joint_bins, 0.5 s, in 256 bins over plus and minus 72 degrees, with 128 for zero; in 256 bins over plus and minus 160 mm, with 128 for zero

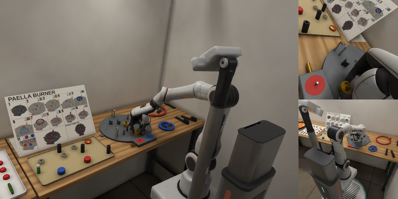R joints 5 -11 128 28 52 -89, 495 82 36, 1 0 -100, 71 70 1, 15, tips 22 41 176, 22 90 179, 9 64 89, -15 61 79, -31 60 72. Torso joints 301. Base. Camera -480 796 760, 72 -57 -39, -58 -81 12

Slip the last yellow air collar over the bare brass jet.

128 128 128 128 128 128 44 127 117 129 127 140 129 128 127 130 128 127 130 128 127 130 128 128 128 128
